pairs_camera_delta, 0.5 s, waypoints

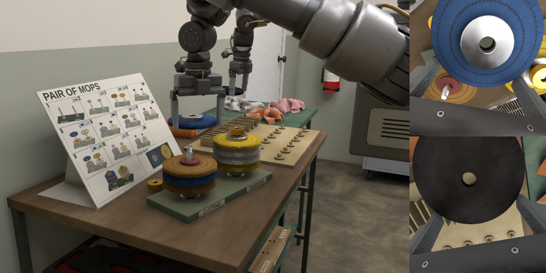R 135 -186 1488, -6 94 34, 51 -26 82, 107. L -17 -35 929, 0 96 28, 94 -9 33, 106. Camera 405, 0 -96 -28

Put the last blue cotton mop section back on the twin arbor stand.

R: position x=+1 y=-1 z=+0 rotation rx=+0.1 ry=+0.0 rz=+0.1 grip=-10 | L: position x=+15 y=+42 z=-106 rotation rx=+0.1 ry=-25.3 rz=-7.7 grip=-10
